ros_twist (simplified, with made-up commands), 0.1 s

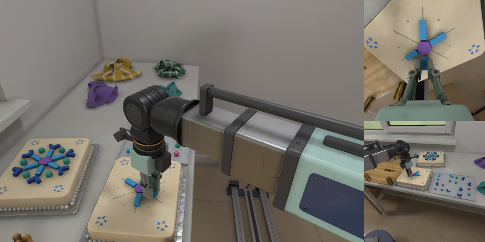R 589 223 77, 0 1 -100, 43 -90 -1, 12. Base. Camera 208 379 538, 72 -44 -54, -51 -86 3

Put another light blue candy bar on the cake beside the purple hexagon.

twist: {linear: {x: -0.002, y: -0.002, z: -0.017}, angular: {x: 0.00, y: 0.00, z: 0.00}}
gripper: {position: 0.010}
cmd_vel: {linear: {x: 0.000, y: 0.000}, angular: {z: 0.00}}
